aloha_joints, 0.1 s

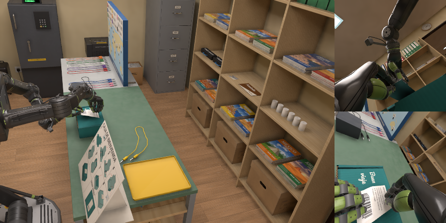R joints 96 1 -105 71 81 -45 34, 549 142 965, 0 0 -100, 71 70 0, 0, tips 15 41 124, 21 51 126, 4 49 125, -12 51 121, -28 53 109. L joints 36 46 -88 116 101 83 -69, 468 146 963, 97 -3 -22, -22 -1 -98, 0, tips 15 -42 124, 21 -53 126, 4 -54 125, -12 -49 121, -28 -51 109. Torso joints 426. Base. Camera 376 -1385 1899, 34 78 -52, 93 -36 7
[0.622, 0.806, -1.534, 2.030, 1.764, 1.450, -1.211, 0.00, 0.015, -0.042, 0.124, 0.021, -0.053, 0.126, 0.004, -0.054, 0.125, -0.012, -0.049, 0.121, -0.028, -0.051, 0.109, 1.684, 0.012, -1.828, 1.235, 1.413, -0.793, 0.588, 0.00, 0.015, 0.041, 0.124, 0.021, 0.051, 0.126, 0.004, 0.049, 0.125, -0.012, 0.051, 0.121, -0.028, 0.053, 0.109, 0.426, 0.000, 0.000, 0.000]

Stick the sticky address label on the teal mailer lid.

[0.621, 0.804, -1.534, 2.026, 1.762, 1.451, -1.209, 0.00, 0.016, -0.053, 0.121, 0.020, -0.043, 0.122, 0.005, -0.049, 0.123, -0.012, -0.048, 0.121, -0.028, -0.051, 0.109, 1.646, 0.004, -1.846, 1.227, 1.369, -0.765, 0.611, 0.00, 0.015, 0.044, 0.123, 0.021, 0.047, 0.124, 0.004, 0.049, 0.125, -0.012, 0.051, 0.121, -0.028, 0.053, 0.109, 0.426, 0.000, 0.000, 0.000]
